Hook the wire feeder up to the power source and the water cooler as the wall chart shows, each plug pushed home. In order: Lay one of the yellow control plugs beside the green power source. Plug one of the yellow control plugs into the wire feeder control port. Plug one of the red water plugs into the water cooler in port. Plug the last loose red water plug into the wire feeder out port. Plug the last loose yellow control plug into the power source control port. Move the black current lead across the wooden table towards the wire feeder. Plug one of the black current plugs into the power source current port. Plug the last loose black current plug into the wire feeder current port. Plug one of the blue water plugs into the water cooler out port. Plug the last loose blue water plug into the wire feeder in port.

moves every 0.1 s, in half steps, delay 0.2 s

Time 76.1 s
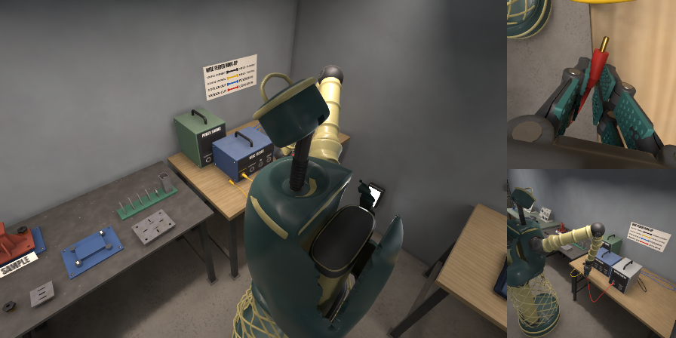C540 R533771535485599494466500594015e589606541

R526468569499570498500
R521482573499570498500e492478488
R517488574501568497500e482484496
R517490574501568497500e475488500
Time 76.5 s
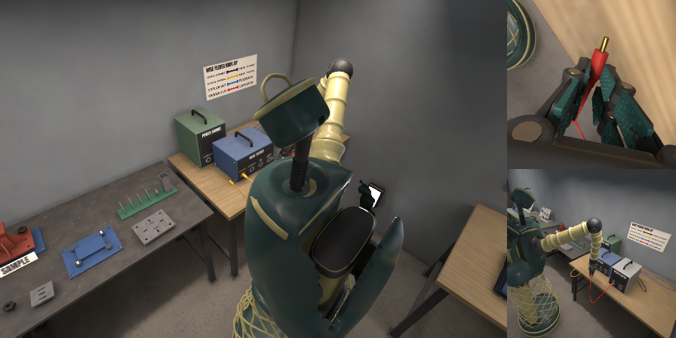C540 R540762550484599502516500599015e595596534

R517492581502566499500e472494503
R500506587500556500500e472514516
R480516589500544500500e469530526
R469520570501526497500e471534527
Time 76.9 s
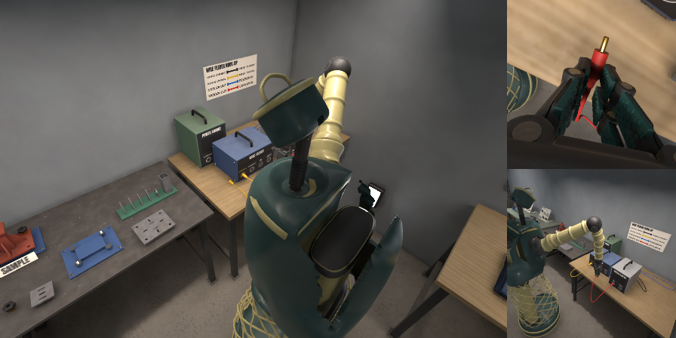C540 R544761568488599509562500578015e592594533

R471520544502508499500e480530522
R481510519e483514512
Re492502503
hold
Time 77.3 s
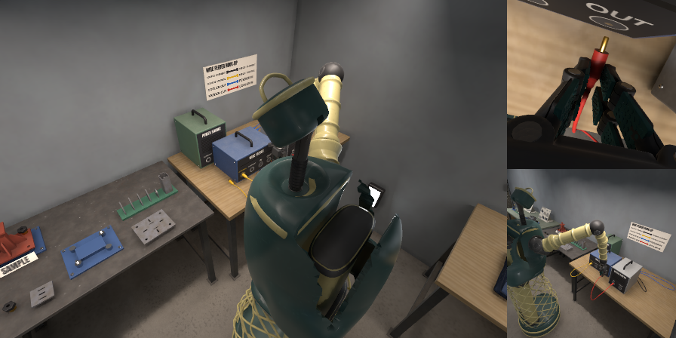C540 R538766582490599511574500567015e588602539

hold
hold
hold
hold
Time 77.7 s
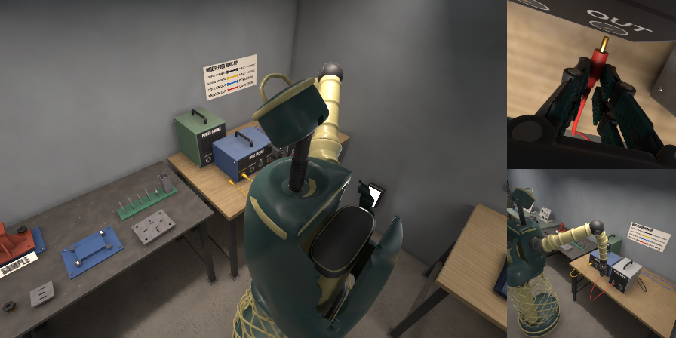C540 R537765582490599511574500568015e587602539

R496500501499500498500
R495504504
R495504504
R496502506
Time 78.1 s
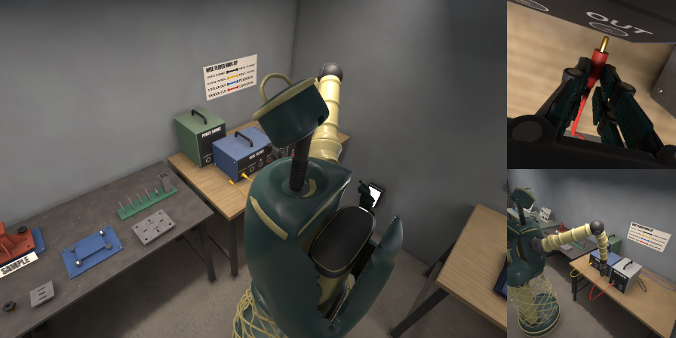C540 R537766582490599511574500568015e587603539

R495498504
R495498504
R493498504
R495496504
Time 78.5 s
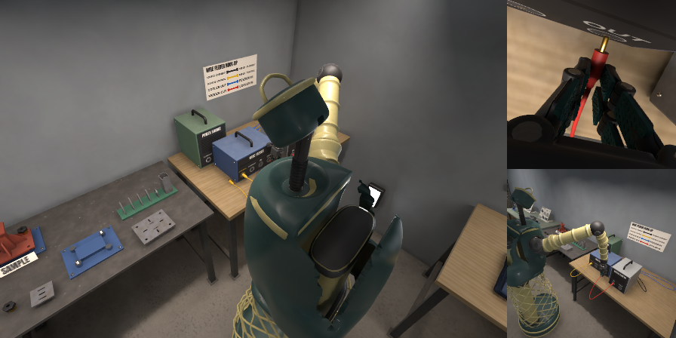C540 R536767583490599511574500568015e587604540

R495494504
R495492504
R495488504
R495486504
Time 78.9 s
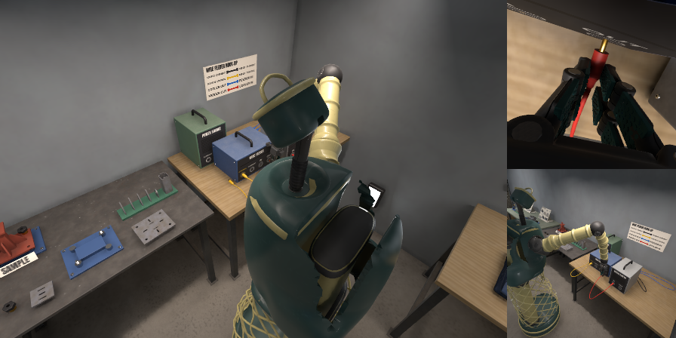C540 R536766584491599510574500568015e587604540

R493486504
R492486507
R491490510
R491492510
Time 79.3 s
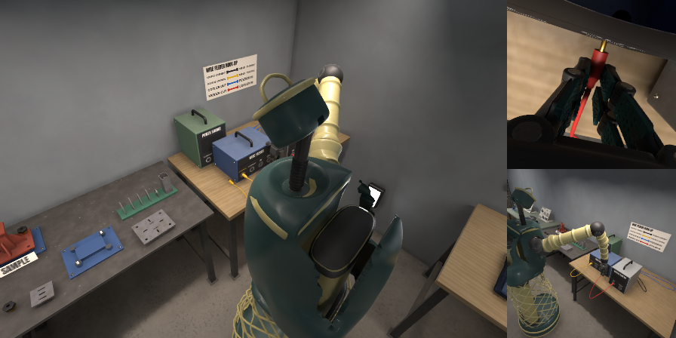C540 R535765584492599509574500568015e588604540

R492492507
R489492510
R487494513
R486494513
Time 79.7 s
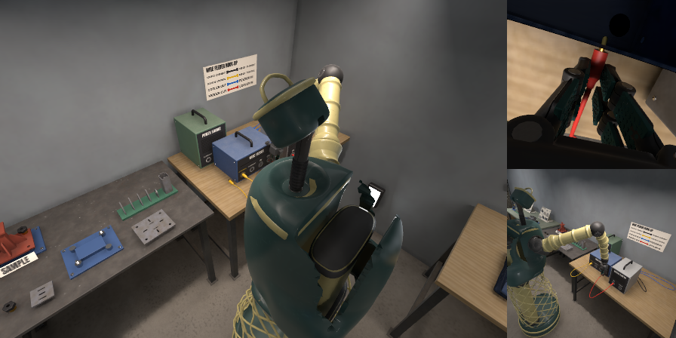C540 R535765585492599509574500568015e588605540

R486494515
R486494515
Re504502501
hold
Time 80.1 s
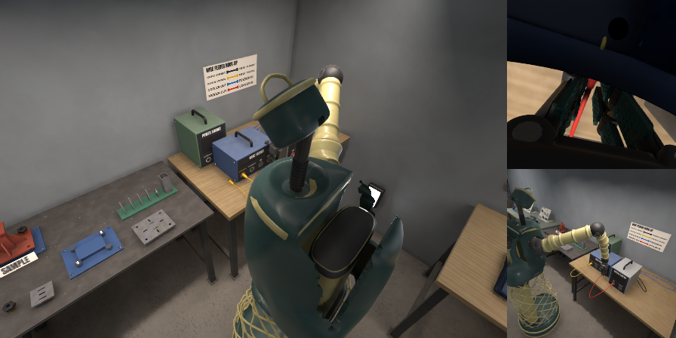C540 R534765586492599509574500568015e588606541

hold
hold
R495498504
R501500497
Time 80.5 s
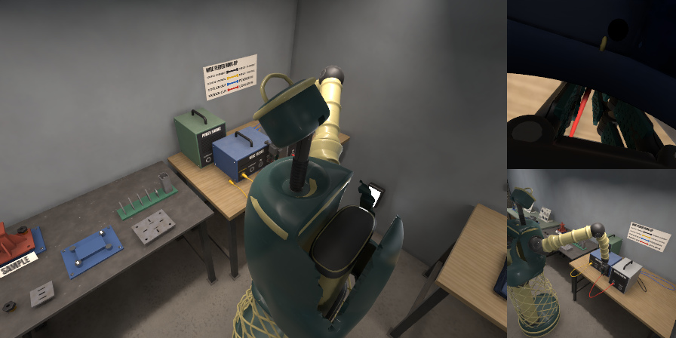C540 R534765586492599509574500568015e589606541

R502500495
hold
R501498496500500500500
hold
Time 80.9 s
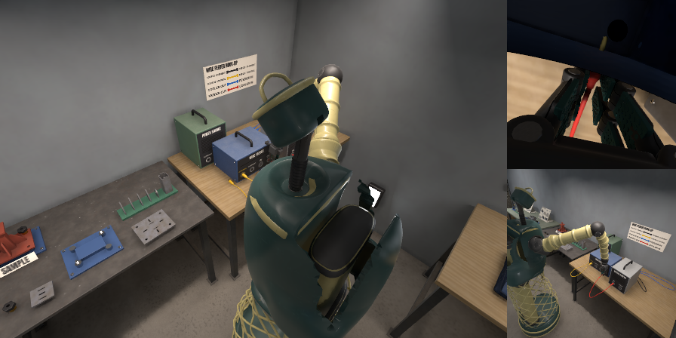C540 R534765586491599511574500567015e588605541

R501498497500500500517
hold
hold
R499500498
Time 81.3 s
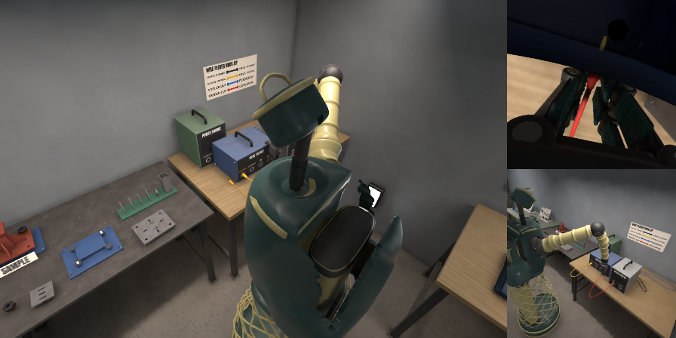C540 R534765586491599510574500567023e588605541

R499496498
R499480498
R501462496
R506450492504500501500
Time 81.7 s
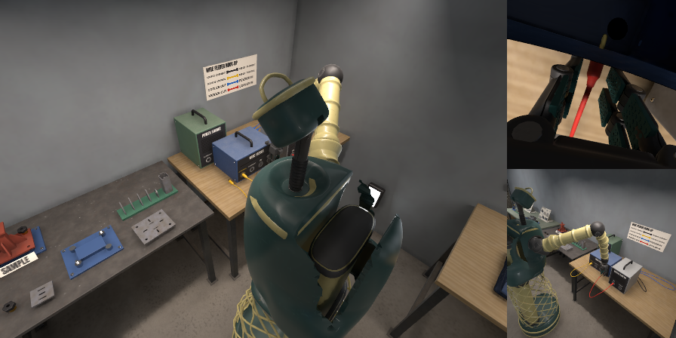C540 R534764585491599510574500567032e588605540

R509450489508500499500
R506468492
hold
hold
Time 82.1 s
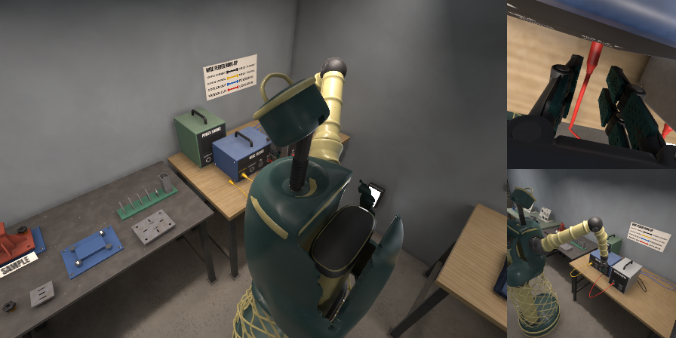C540 R535754584491599514574497567032e588596535

hold
hold
R496498495e500500500
R495498491e504502501
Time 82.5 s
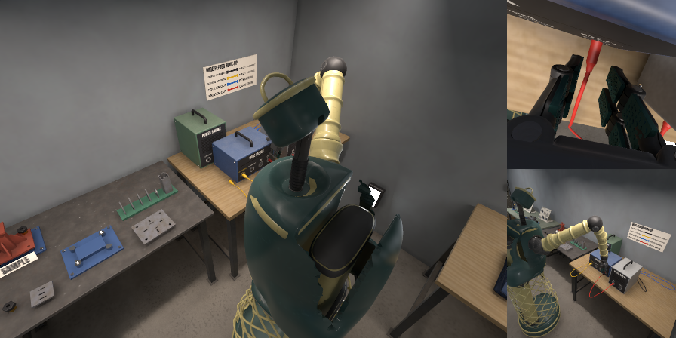C540 R536755584491599514574497567032e588595535

R494502489e510508503
R494506487497498499500e514512504
R493510486496496499500e516516505
R489510481494494500500e523520507
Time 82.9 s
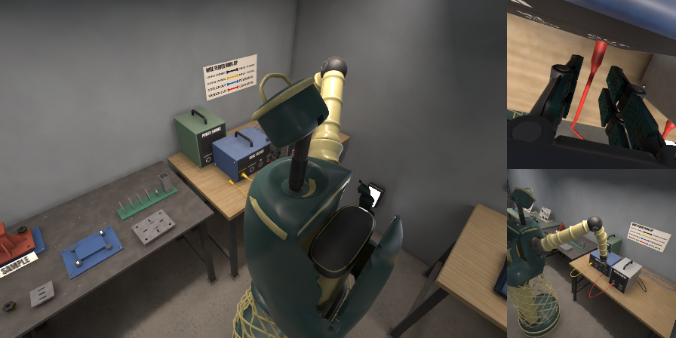C540 R535754583491599514574497567032e589595535

R485510475494494502500e529526509
R485510474496494499500e532530508
R482510472496492499500e537534508
R482510472494492502500e541538507
